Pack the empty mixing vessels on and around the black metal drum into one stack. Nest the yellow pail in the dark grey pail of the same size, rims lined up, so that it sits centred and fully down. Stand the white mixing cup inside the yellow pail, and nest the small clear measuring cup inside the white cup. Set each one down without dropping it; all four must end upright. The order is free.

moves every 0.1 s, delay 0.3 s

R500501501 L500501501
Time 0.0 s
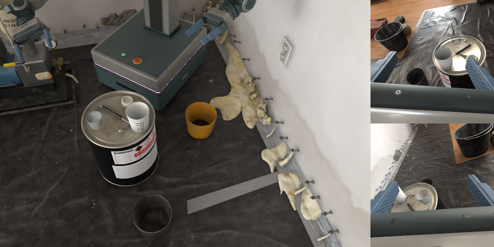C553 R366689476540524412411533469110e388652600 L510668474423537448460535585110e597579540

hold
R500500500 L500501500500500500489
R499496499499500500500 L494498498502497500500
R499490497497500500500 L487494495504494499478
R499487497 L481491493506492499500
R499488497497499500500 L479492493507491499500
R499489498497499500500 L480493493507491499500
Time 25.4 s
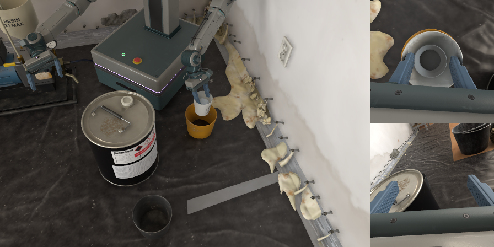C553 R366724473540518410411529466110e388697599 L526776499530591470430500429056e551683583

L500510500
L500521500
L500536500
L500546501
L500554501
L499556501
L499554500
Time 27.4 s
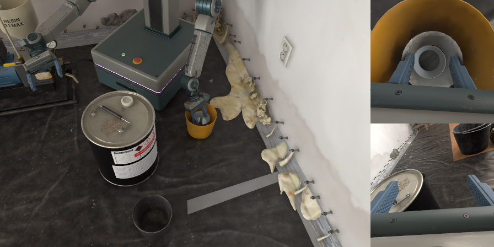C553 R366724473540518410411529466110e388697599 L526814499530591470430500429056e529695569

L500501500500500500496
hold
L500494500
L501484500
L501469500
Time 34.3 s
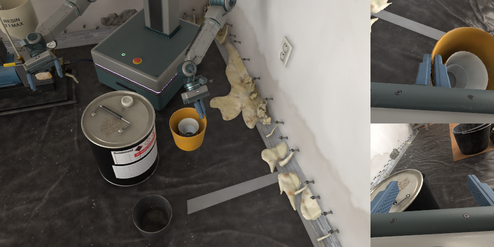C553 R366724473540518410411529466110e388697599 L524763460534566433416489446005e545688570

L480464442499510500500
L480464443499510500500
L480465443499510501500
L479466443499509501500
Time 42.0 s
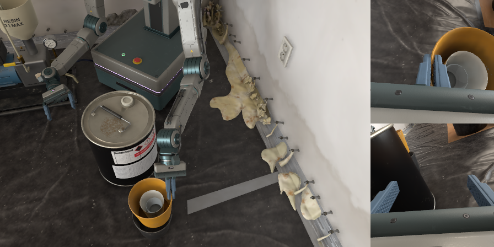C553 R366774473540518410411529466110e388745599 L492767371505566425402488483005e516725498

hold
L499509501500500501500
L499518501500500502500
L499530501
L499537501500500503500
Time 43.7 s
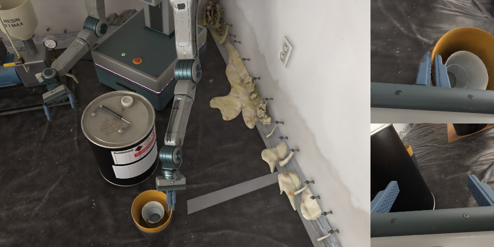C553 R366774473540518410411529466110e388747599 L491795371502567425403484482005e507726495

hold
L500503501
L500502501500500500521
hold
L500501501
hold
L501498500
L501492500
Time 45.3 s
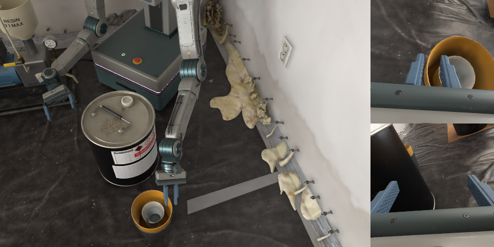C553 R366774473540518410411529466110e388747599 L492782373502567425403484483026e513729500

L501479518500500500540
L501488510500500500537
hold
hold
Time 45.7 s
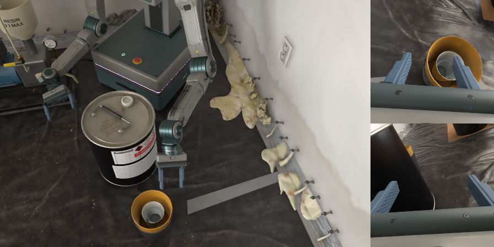C553 R366774473540517410411529466110e388747599 L492768383502567425403484482073e524732508

hold
hold
hold
hold
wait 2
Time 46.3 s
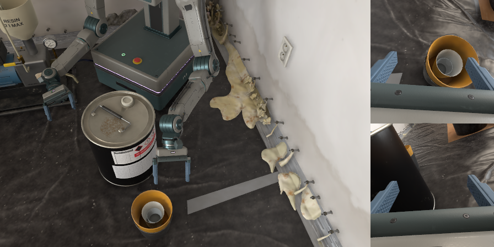C553 R366774473540518410411529466110e388747599 L492765386502567426403484482110e527732509

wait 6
L500501500
hold
hold
hold
hold
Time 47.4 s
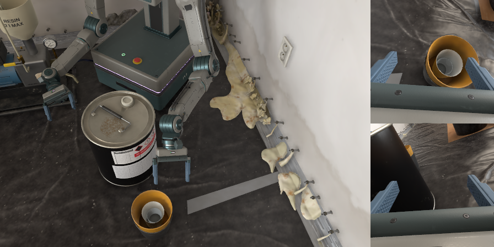C553 R366774473540518410411529466110e388747599 L492765386502567426403484482110e527732509

hold
hold
hold
hold
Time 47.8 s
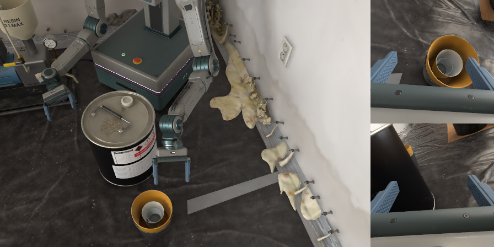C553 R366774473540518410411529466110e388747599 L492765386502567426403484482110e527732509

hold
hold
hold
hold
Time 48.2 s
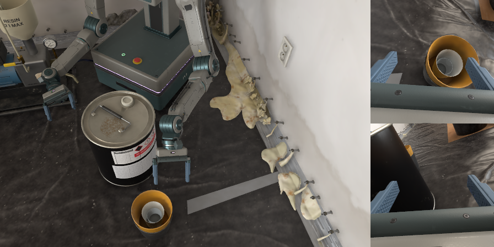C553 R366774473540518410411529466110e388747599 L492765386502567426403484482110e527732509

done
